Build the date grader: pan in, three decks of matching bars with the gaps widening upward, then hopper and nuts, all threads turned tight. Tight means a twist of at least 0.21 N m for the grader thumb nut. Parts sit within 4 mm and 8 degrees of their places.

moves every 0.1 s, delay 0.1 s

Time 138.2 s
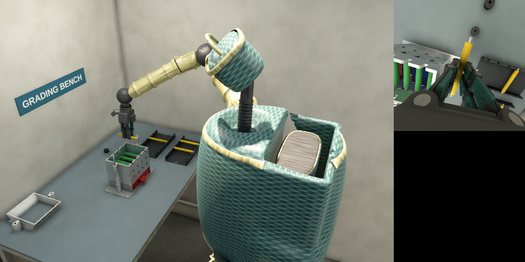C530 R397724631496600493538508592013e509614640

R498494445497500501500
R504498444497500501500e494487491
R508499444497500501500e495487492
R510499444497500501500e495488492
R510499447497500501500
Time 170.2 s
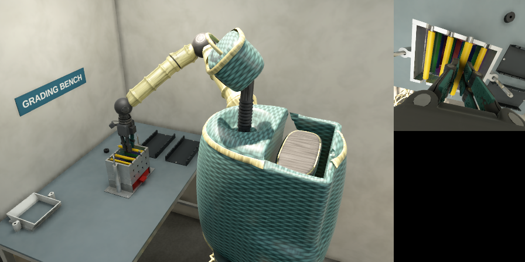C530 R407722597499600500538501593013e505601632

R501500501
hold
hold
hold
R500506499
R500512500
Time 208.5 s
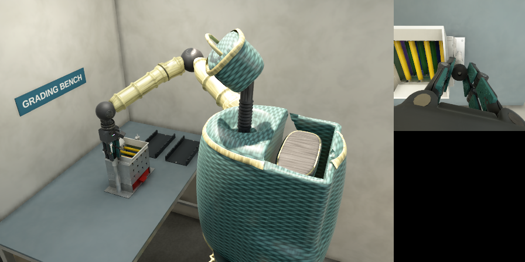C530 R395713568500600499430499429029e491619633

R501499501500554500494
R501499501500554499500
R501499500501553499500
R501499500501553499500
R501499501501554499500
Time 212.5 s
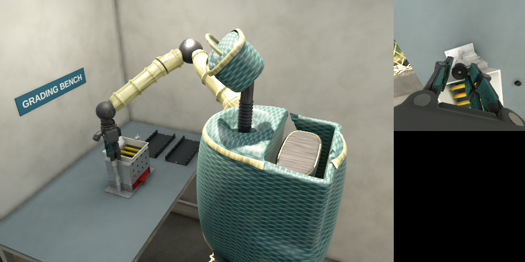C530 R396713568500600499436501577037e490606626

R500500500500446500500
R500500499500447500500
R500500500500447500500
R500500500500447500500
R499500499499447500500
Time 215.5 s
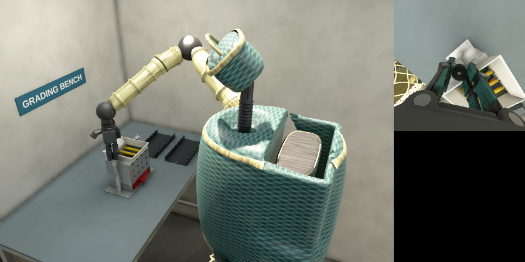C530 R395713568499600500491500600029e489601623

R501500501500556499500
R501500501500556499500
R501499500500556499500
R501499500500556499500
R501499500500554499500
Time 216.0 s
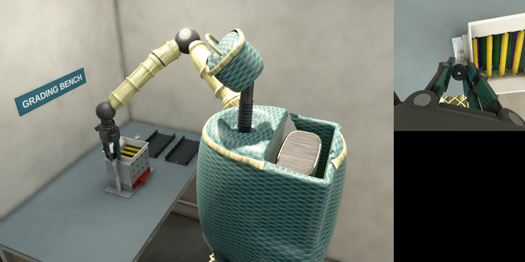C530 R395714568500600499580501560029e487591614

R501499500501548499500
R501499500501543499500
R501499500501542499500
R501499500501537499500
R501499500500527499500
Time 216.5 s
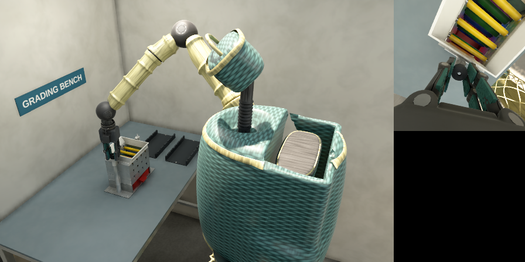C530 R395714567500600499598500482029e484581602

R500500500500499500500
hold
hold
hold
hold
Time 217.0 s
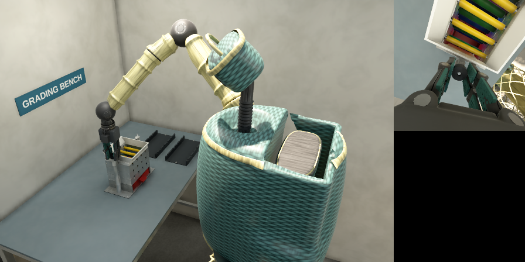C530 R395714567500600499597500477028e483579600

R500500500500499500513
hold
R500499500
hold
hold
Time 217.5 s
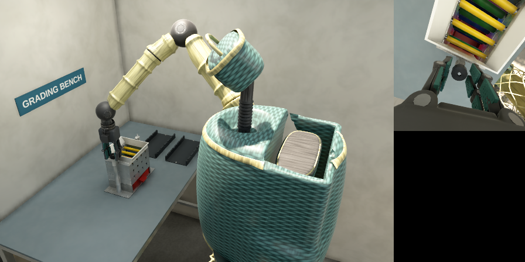C530 R395714568500600499597500477042e483579601

hold
R500499499
R500492499500499500500
R500482500500498500500
R495481511500491500500
R488486525500481500500
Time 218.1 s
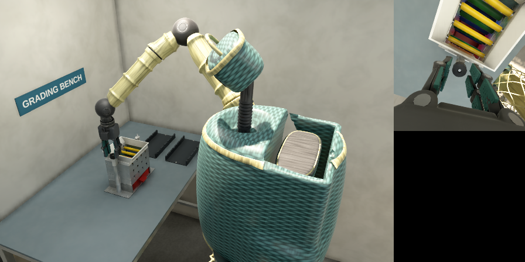C530 R395710568500600499598500479042e485578601

R481496539500473500500
R476502547500469500504
R476507549500467500500
R476509548500466500500
R476513547501466501500
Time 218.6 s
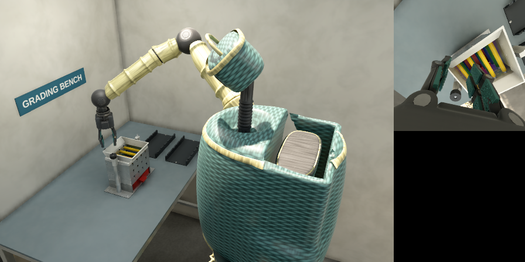C530 R384708590500600499594500533046e488591615

R476517547501466501500
R478522545500466501500
R479525543500466501500
R480529543501466501500
R481531541501466501500
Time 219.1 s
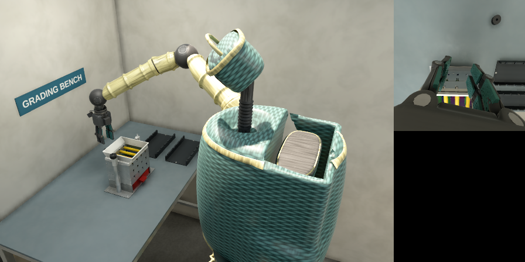C530 R373719615500600499557501582046e485612625

R482534539501466501500
R483535539501466501500
R484535538501466501500
R484534538500466501500
R484535539501466501500
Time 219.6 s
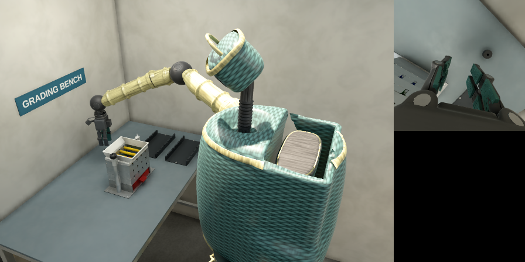C530 R364737637500600499497501600046e478634629

R484535539501466501500
R486534537501467501500
R487533533501469501500
R490528524501475501500
R493523514501482501500
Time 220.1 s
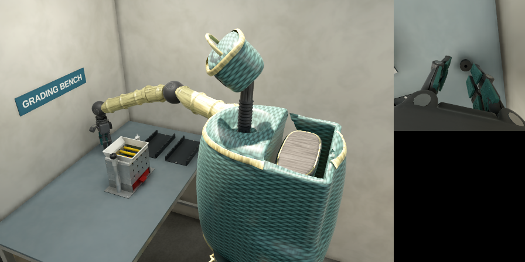C530 R358754656500600499446501584046e468657624

R496513506501489501500
hold
hold
R499499498
hold
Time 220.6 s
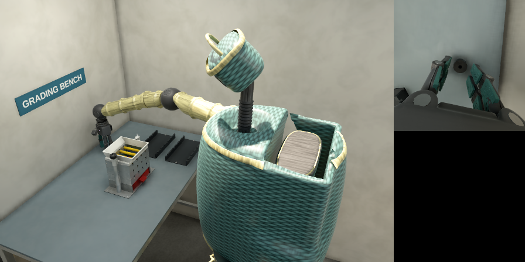C530 R357760660499600499432500573046e465665621

hold
hold
R499499499
hold
hold
hold
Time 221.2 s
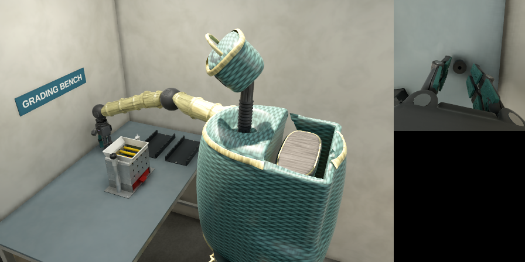C530 R356760660499600499432500573046e464665621

R500506499
R499512498500499500500
R499513498
R499509500
R500506500
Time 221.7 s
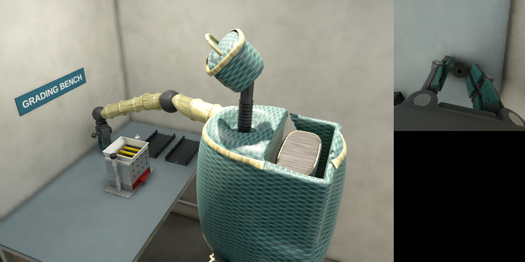C530 R356764659499600499431500573046e463668619

R500504499501500500478
hold
R500500499500500500500
hold
R500500500
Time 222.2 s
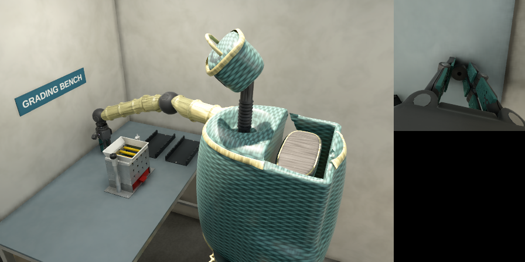C530 R356766659499600500431500573029e463669619

hold
hold
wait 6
R501488500
R502475499500497500500
R509463494500485500500
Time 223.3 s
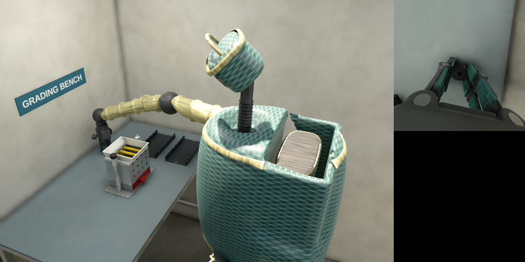C530 R356766659500600500431500573029e463668619

R517460487500472500500e528458525
R525461482500464500500
R531465479499462499500
R534469477499462499500
R535470477499463499500
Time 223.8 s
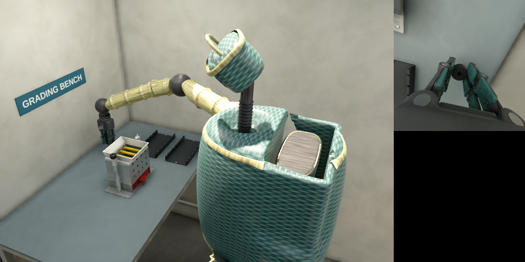C530 R364747654498600501407498538029e479648632

R536470476499463499500
R536470476499462498500
R535471476500462498500
R535471476500462499500
R534470476499462499500
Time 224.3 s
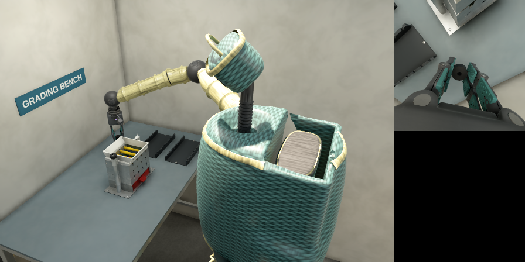C530 R384730640499600501407499463029e500636642

R534469475499462499500
R532469474499463499500
R531470473500463499500
R529472473500464499500
R526476475500467499500
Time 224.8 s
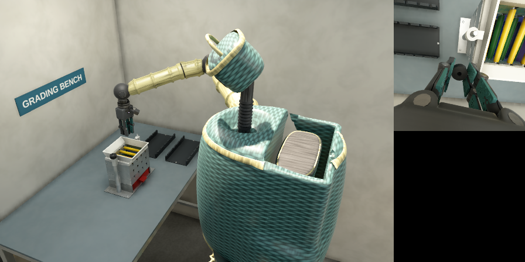C530 R401714627498600501451500413029e518629648

R521485480499475499500
R516495487499483499500
R509500493499491499500
R503500498500497499500
hold
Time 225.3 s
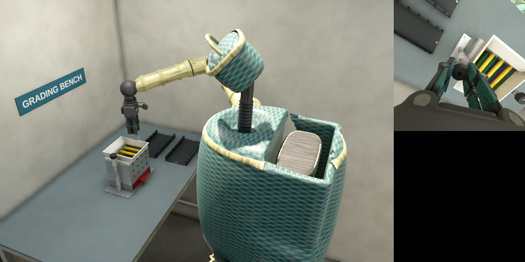C530 R411707618499600500490500401029e527627649

R499499499
hold
hold
R506500499
R512501498
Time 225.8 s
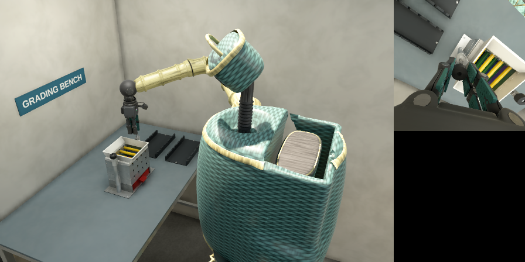C530 R411707618500600500490500400029e527627649

R511502498
R506503498
R502506499
R500507500
R500506500
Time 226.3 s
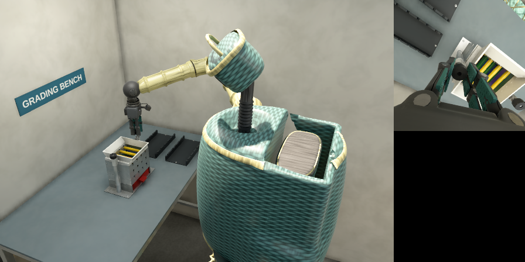C530 R415709618500600500490500400029e530628650

R500506499
R500506499
R500505499
hold
hold
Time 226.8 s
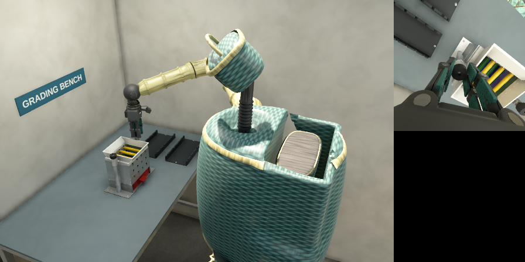C530 R415712618500600500490500400029e530629650

R500501499500522500500
R500501500500544501500
R500501500500553500500
R500501500500553500500e499497499
R500502500500553500500
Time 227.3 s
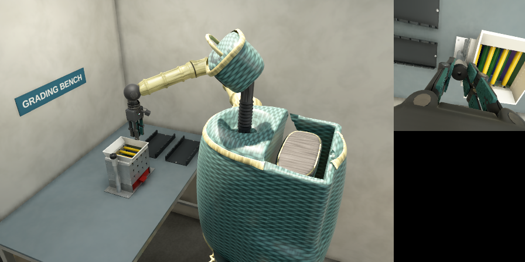C530 R415712618499600500443500418029e529627650

R500502500500553500500
R500502500500553500500
R500502500500554500500
R500502500500554500500
R500502500500553500500e500496499
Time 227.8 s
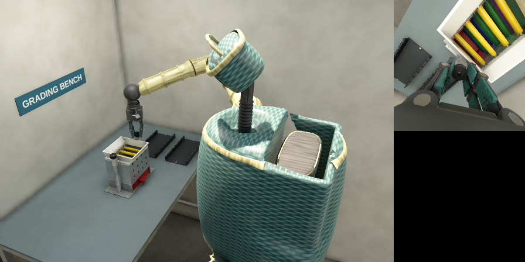C530 R415712618500600500400500501029e529624649

R500502500500553500500
R500502500500553501500
R501502500500553501500
R501502500500554500500
R501502500500554500500
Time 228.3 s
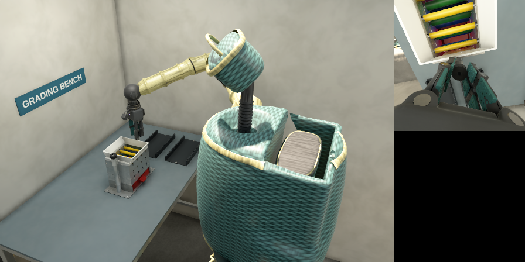C530 R415712618499600500445500584029e528621648

R500502499500554500500
R500502499500553500500e497493497
R500502499500553500500
R501502499499553500500
R501502499499554500500
